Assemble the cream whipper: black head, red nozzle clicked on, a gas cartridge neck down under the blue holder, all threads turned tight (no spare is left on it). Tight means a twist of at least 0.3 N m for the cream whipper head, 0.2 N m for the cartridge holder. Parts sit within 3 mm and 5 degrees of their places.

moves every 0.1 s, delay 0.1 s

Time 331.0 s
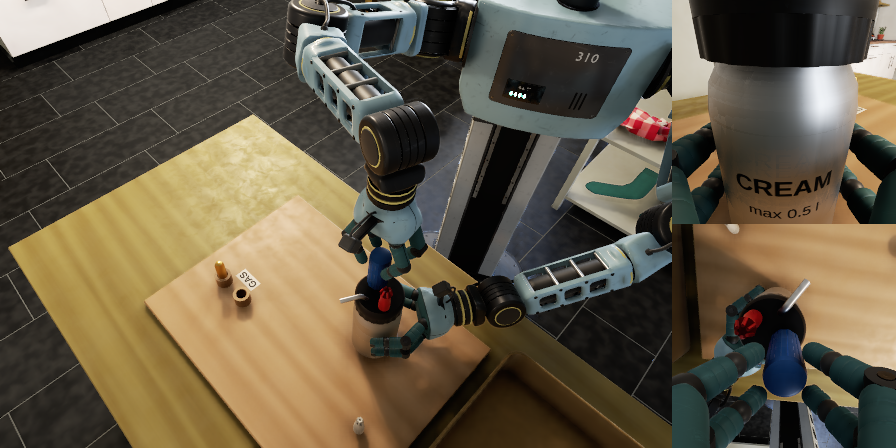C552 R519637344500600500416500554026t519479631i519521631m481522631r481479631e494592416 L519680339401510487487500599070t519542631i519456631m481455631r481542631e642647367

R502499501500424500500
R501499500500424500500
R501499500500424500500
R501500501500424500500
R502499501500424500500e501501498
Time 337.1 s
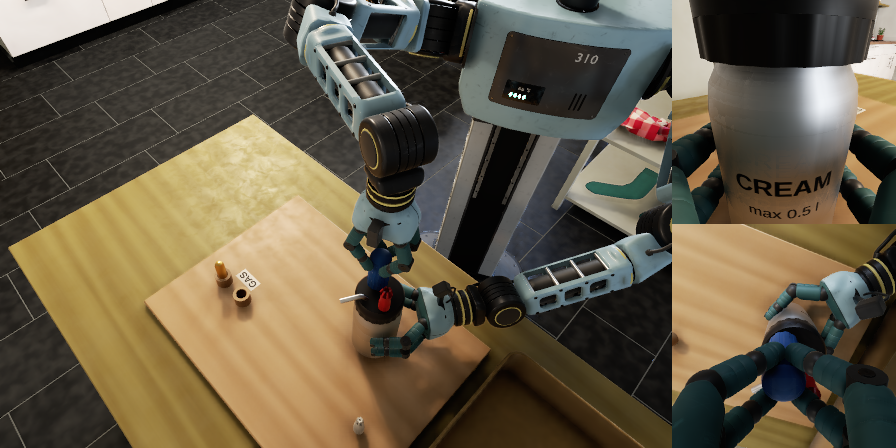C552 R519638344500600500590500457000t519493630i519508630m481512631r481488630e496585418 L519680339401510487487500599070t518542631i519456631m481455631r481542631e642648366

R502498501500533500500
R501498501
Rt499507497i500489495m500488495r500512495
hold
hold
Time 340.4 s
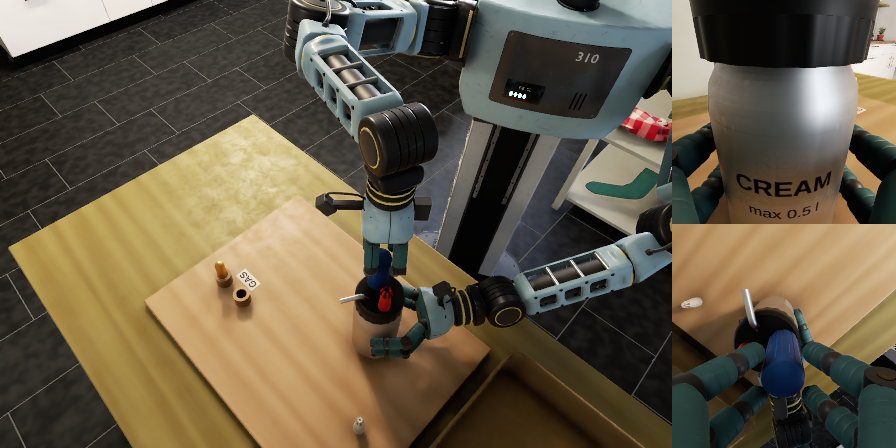C552 R518637344500600500491500600027t519479631i519521631m481522631r481479631e494590417 L519680339401510487487500599070t518542631i519456631m481455631r481542631e642647367

R502499501500467500500
R502499501500483500500
hold
hold
hold
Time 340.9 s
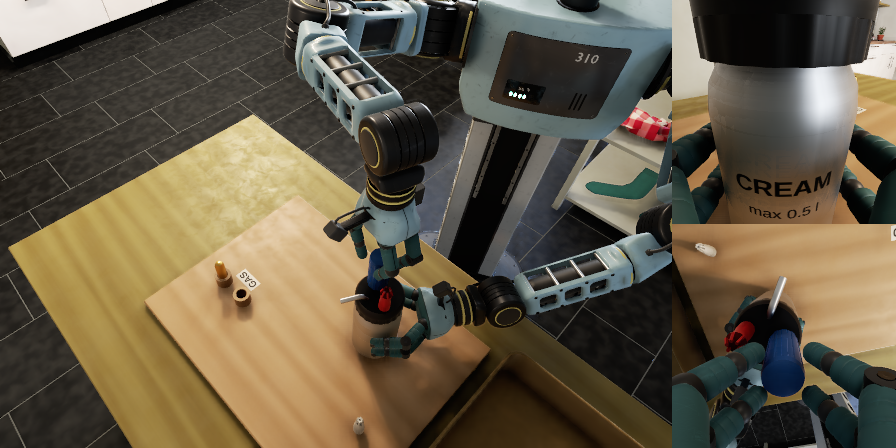C552 R518637344500600500447500585027t519479631i519521631m481522631r481479631e494591417 L519680339401510487487500599070t518542631i519456631m481455631r481542631e642647366

hold
hold
R501500501
R502501500
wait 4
R501499501t500505500i500495500m500495500r500505500
hold
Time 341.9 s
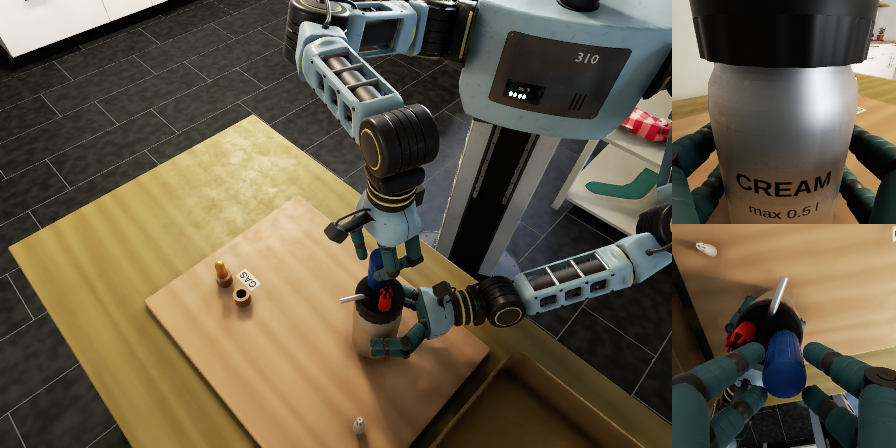C552 R519638344500600500446500584027t519479631i519521631m481522631r481479631e495591417 L519680339401510487487500599070t518542631i519456631m481455631r481542631e642647366

Rt500505500i500495500m500495500r500505500
Rt500505500i500495500m500495500r500505500
Rt500505500i500495500m500495500r500505500
Rt500505500i500495500m500495500r500505500
Rt500499500i500500499m500495500r500505500
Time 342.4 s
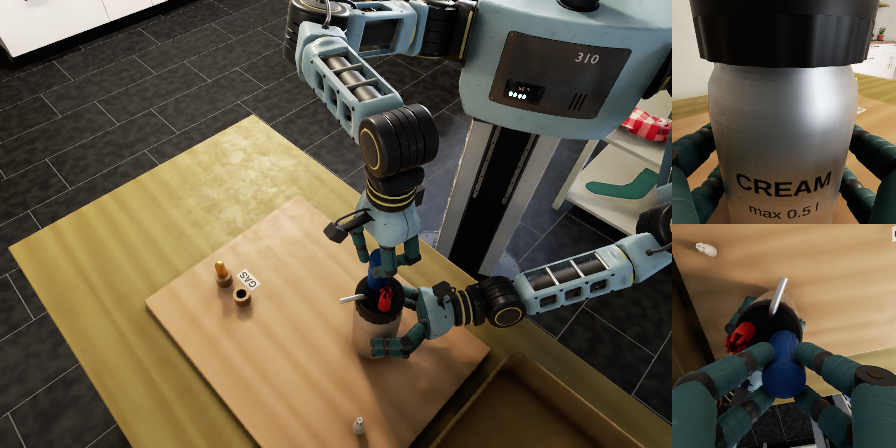C552 R518638344500600500446500584014t519485631i519515631m481515631r481485631e495591417 L519680339401510487487500599070t518542631i519456631m481455631r481542631e642647366

R501499501500501500500m500501500r500506500
R501500501500506500500t500499499i500500499m500501499r500506499
R501500501500515500500m500501500r500507499
R501500501500529500500t500502499m500498499r500504498
R501499501500544500500t500506498i500492497m500490497r500510496
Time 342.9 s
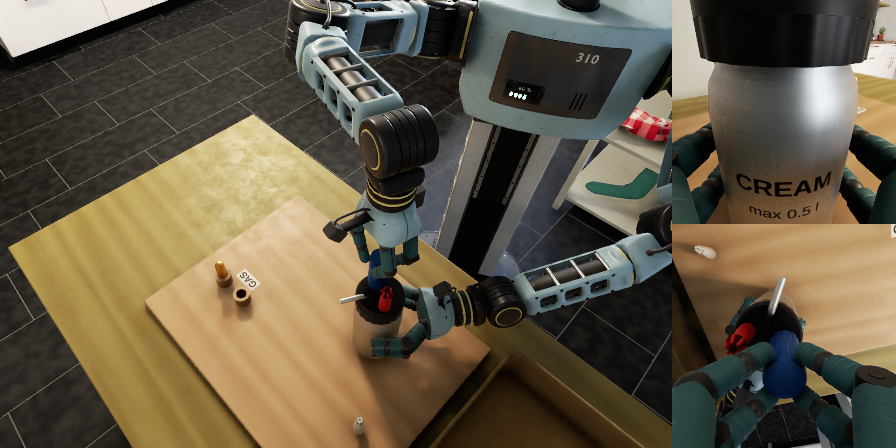C552 R519638344500600500451500587014t519485631i519515631m481514631r481489632e495591417 L519680339401510487487500599070t518542631i519456631m481455631r481542631e642647366

R500499501500557500500t500511496i500484494m500483493r500516492
R500499501500567500500t500512495i500481491m500480491r500520489
R500499501500572500500i500482492m500483492r500520489e503493500
R501499502500574501500m500483492
R501499501500570501500
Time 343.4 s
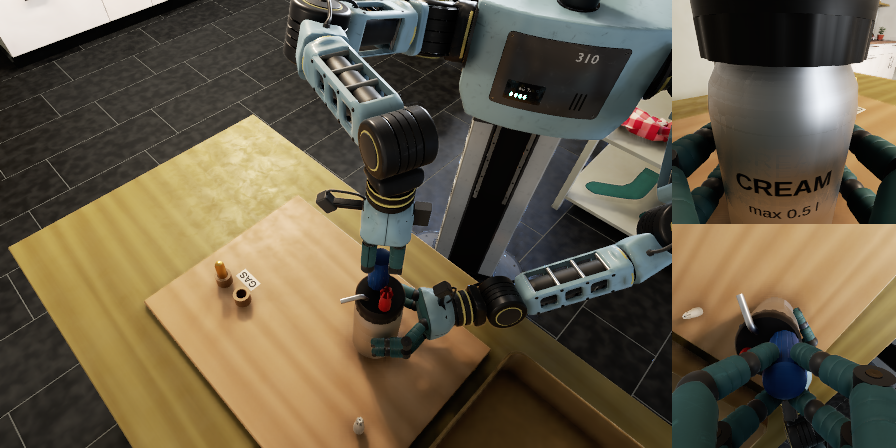C552 R519638344500600500523500597007t519489630i519512630m481510630r481492631e495590417 L519680339401510487487500599070t518542631i519456631m481455631r481542631e642647366

R501498501500563501500
R501499501500553500500
R501498502499544500500
R501498502499535500500
R501498502500528500500
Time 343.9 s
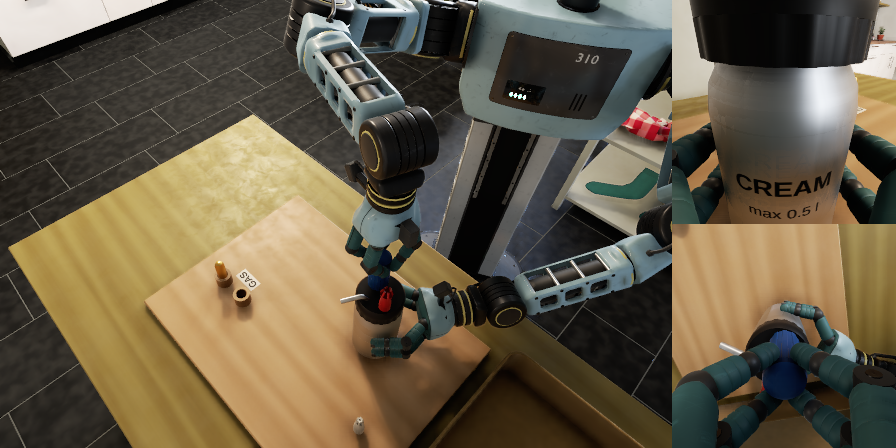C552 R518638344500600500587500549007t519489630i519512630m481510630r481492631e495588417 L519680339401510487487500599070t518542631i519456631m481455631r481542631e642647366

R501498502500523500500t499506498i500489495m500489495r500513494
R502498501500521500500t499507498i500488495m500488495r500514494
R502498501500520500500t499508497i500486494m500486493r500516492
R502499501500520500500t500510496i500485493m500484492r500518491
R501499502500520500500t500511495i500484492m500483491r500519490
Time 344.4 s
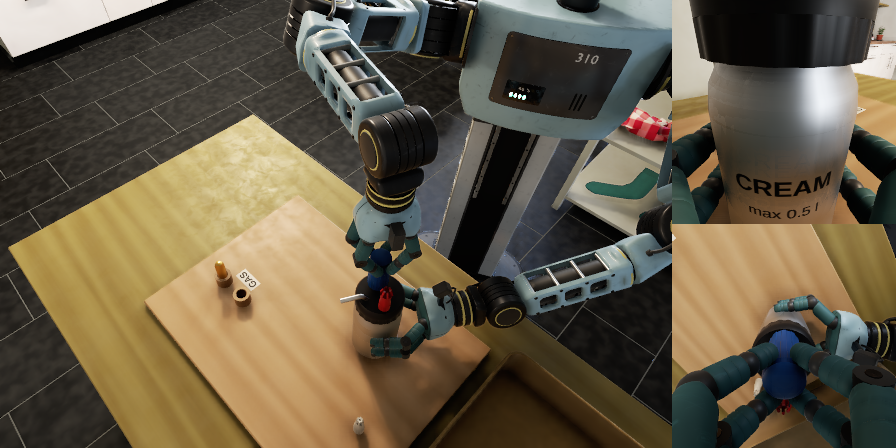C552 R518638344500600500599500517008t519489630i519512630m481511630r481492631e495587417 L519680339401510487487500599070t518542631i519456631m481455631r481542631e642647366

R501499501500520500500
R502498501500516500500i500484493m500483492
R502498501500512500500
R502498501500509500500
R502498501500508500500e503496499
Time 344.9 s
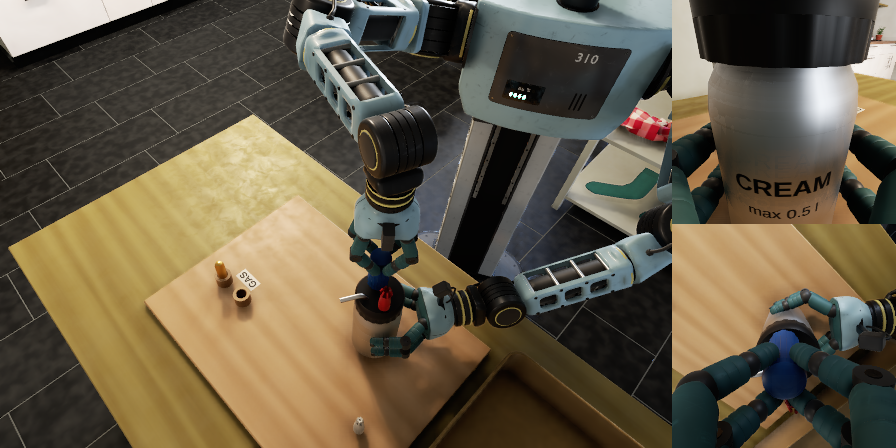C552 R518638344500600500600500495007t519489630i519512630m481510630r481492631e496587417 L519680339401510488488500599070t518542631i519456631m481455631r481542631e642647366

R502498501500508500500
R502498501500508501500
R501498501500508501500
R501498501500507500500
R501498501500507500500
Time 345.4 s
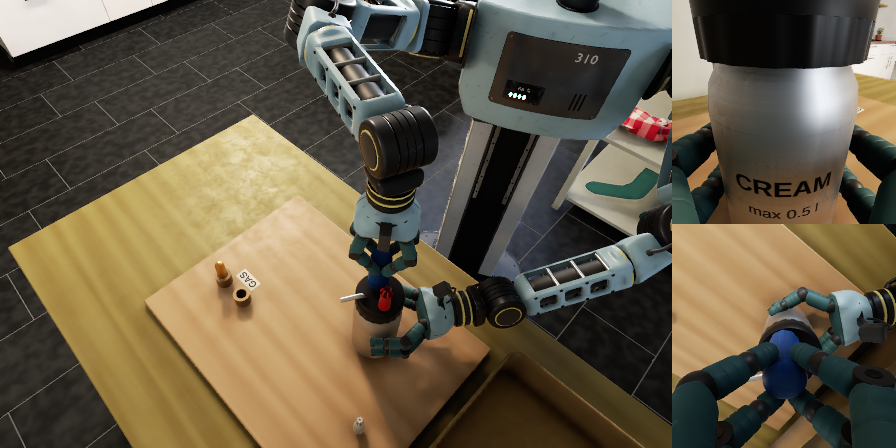C552 R518638344500600500599500484007t519489630i519512630m481510630r481494630e496586418 L519680339401510488488500599070t518542631i519456631m481455631r481542631e642647366

R502498501499507500500i500483492r500516492
R502498501499508500500
R502498501499508500500
R501499501500498500500 L502499501500500500500
Rt499511495r500514492
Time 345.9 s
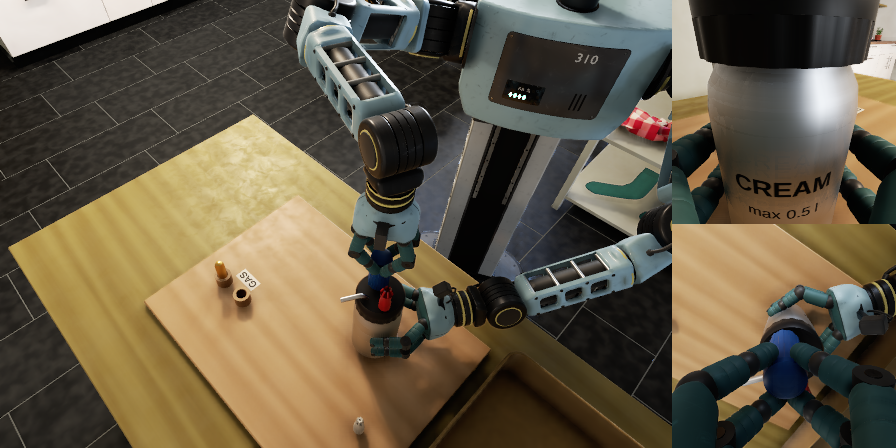C552 R518638344500600500597500476007t519489630i519512630m481509630r481495630e496586418 L519680339401510488488500599070t518542631i519456631m481455631r481542631e642647366

hold
R502499501
hold
R502499501500499500500t500506498i500491497m500493497r500508497
R502499501500496500500t501500500i500501500m500501500r500501500
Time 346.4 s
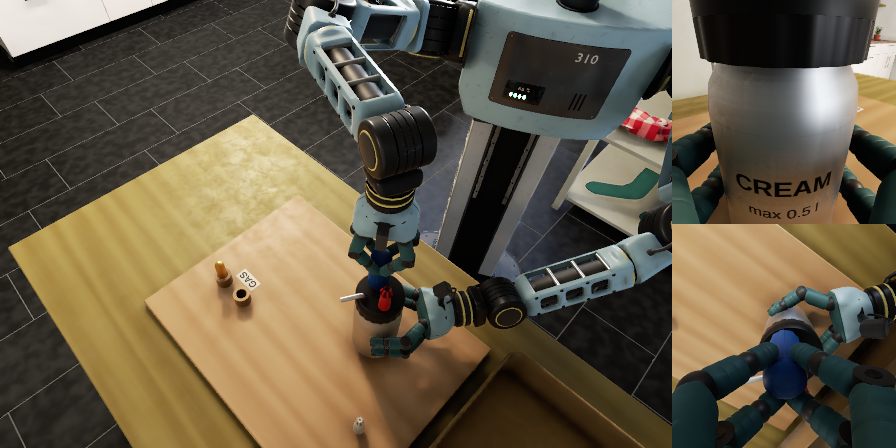C552 R518638344500600500598500480007t519489630i519512630m481508630r481495630e496586418 L519680339401510488488500599070t518542631i519456631m481455631r481542631e642646366

R502499501500495500500t500498500i500502500m500502500r500498500
Rt499496500i500504500m500504500r500496500
R502496501t499489500i500510500m500512500r500484500
R502491501500499501500t499479500i500519499m500524500r500472499
R501480502t499481500i500516500m500522500r500471498
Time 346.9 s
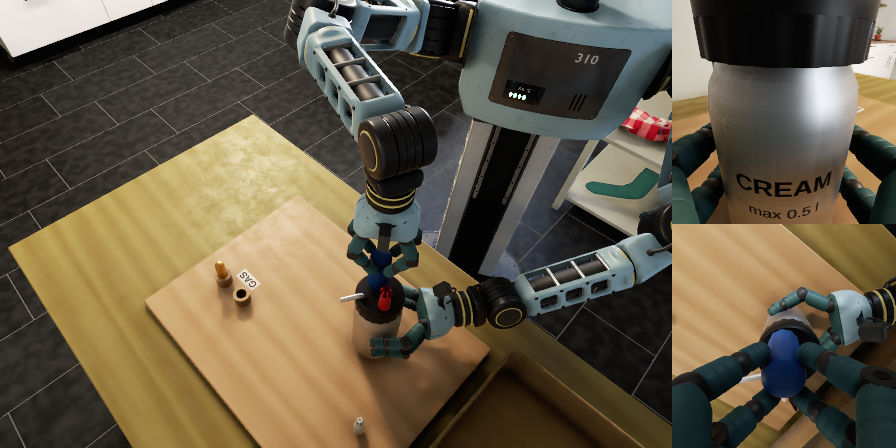C552 R518638344500600500599500484024t519480630i519520631m481516630r481485631e496586417 L519680339401510488488500599070t518542631i519456631m481455631r481542631e642647366

R501468502t500492500i500508500m500511500r500485499
R501458501t500500501i500501501m500502501r500498501
R502453501t500503501
R502456501500500500500i500499500r500504501
R502465501
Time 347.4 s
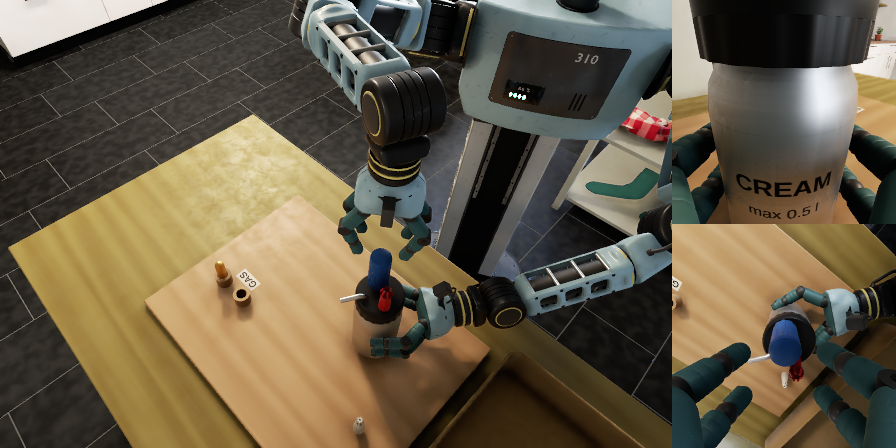C552 R518624344500600500599500485046t519469631i519531631m481531631r481468631e498582417 L519680339401510488488500599070t518542631i519456631m481455631r481542631e642647366

R502477501
R502487501
hold
hold
hold
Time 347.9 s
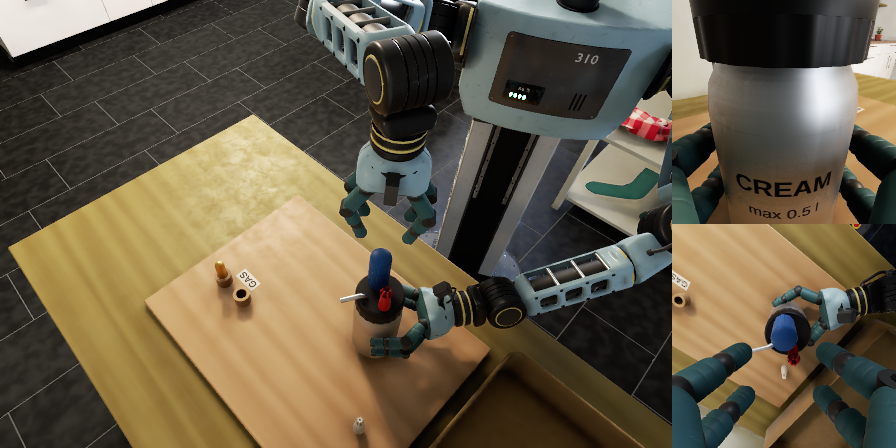C552 R519617344500600500599500485045t519470631i519531631m481530631r481469631e501579417 L519680339401510488488500599070t518542631i519456631m481455631r481542631e642647366

hold
L501498501t500486500i500523498m500523498r500477498
L501497501t500499500i500499500m500499500r500499500
Lt500502500i500498500m500498500r500502500
R501499501 Lt500504500i500496500m500496500r500504500
Lt500511500i500491500m500491500r500510500
L503498501t500518500i500484500m500483500r500517500
L508497502t500513500i500489500m500490500r500513500
L515494503t500506500
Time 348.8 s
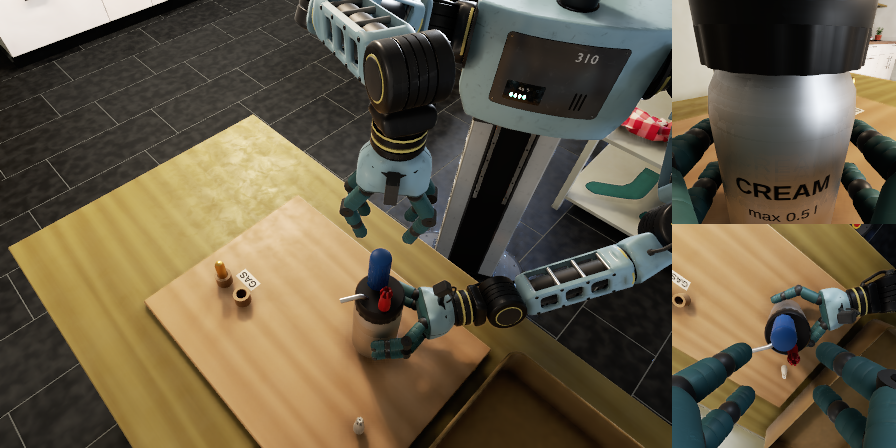C552 R519617344500600500599500485045t519470631i519531631m481530631r481469631e501579417 L519679339401510488488500599087t518551631i519448631m481447631r481550631e642647366

L529490505r500502500
L541484505t500499500
L550481506
L553480507
L545483507
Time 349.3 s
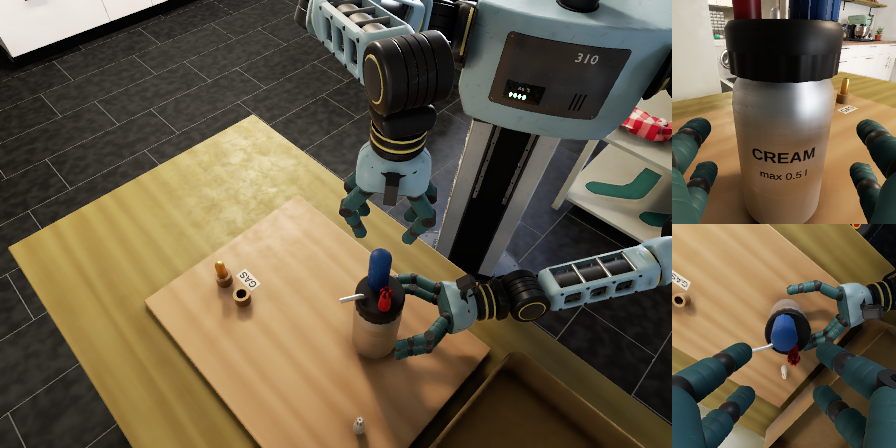C552 R518617344500600500599500485045t519470631i519531631m481530631r481469631e501579417 L530675340401510488487500599104t518560631i519439631m481440631r481560631e656649365

L534487506
L520491504
Li500501500
hold
hold
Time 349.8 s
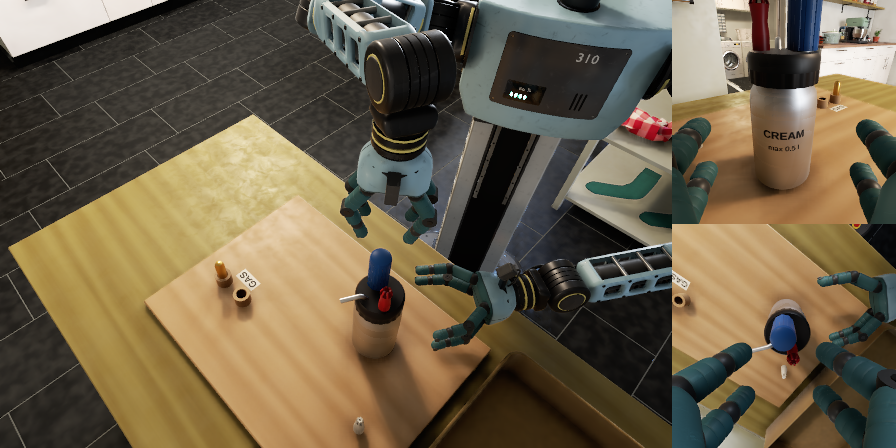C552 R519617344500600500599500485045t519470631i519531631m481530631r481469631e501579417 L542670342401510488488500599104t518560631i519440631m481440631r481560631e670648365

hold
hold
hold
hold
hold
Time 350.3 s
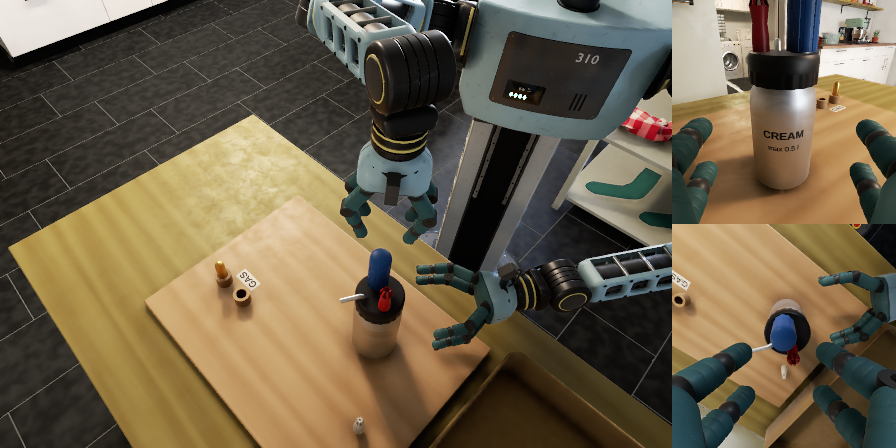C552 R519617344500600500599500485045t519470631i519531631m481530631r481469631e501579417 L543670342401510488488500599103t518560631i519440631m481440631r481560631e670648365

hold
hold
hold
hold
hold
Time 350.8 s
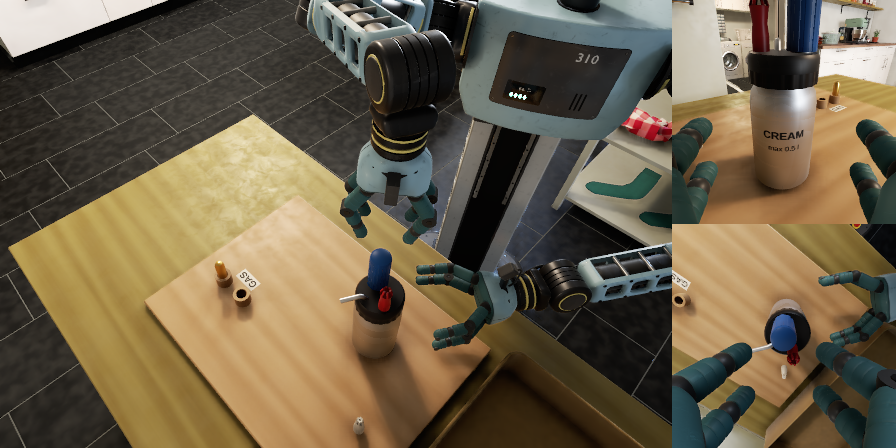C552 R519617344500600500599500485045t519470631i519531631m481530631r481469631e501579417 L543670342401510488488500599103t518560631i519441631m481440631r481560631e670648365

done
